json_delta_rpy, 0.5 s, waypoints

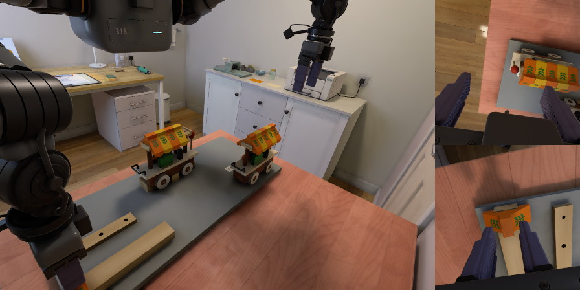R 548 -445 101, -1 0 -100, -100 1 1, 32. L 604 237 331, 0 0 -100, 0 -100 0, 94. Base. Camera 839 -454 486, -54 67 -51, 74 66 9

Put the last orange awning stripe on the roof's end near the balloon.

{"right": {"position": {"x": -0.4, "y": 1.2, "z": -23.7}, "rotation": {"roll": 0.1, "pitch": -0.5, "yaw": 0.0}}, "left": {"position": {"x": -0.2, "y": 0.2, "z": -0.1}}, "base": {"forward": 0.0, "left": 0.1, "turn_left": 0.0}}
